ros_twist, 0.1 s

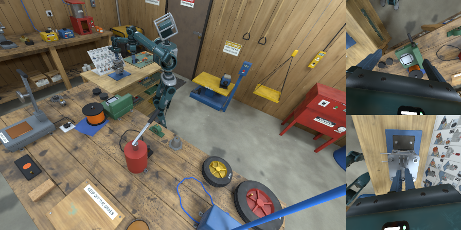R 561 -252 1091, 0 0 -100, 82 -57 0, 10. L 390 357 1351, 0 0 -100, 0 100 0, 110. Base. Camera 433 1571 1887, -26 -67 -69, -96 25 12

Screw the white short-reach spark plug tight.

right_twist: {linear: {x: 0.000, y: 0.000, z: 0.000}, angular: {x: 0.02, y: 0.01, z: -2.26}}
right_gripper: {position: 0.000}
left_twist: {linear: {x: 0.000, y: 0.000, z: 0.000}, angular: {x: 0.00, y: 0.00, z: 0.00}}
left_gripper: {position: 0.110}
cmd_vel: {linear: {x: 0.000, y: 0.000}, angular: {z: 0.00}}
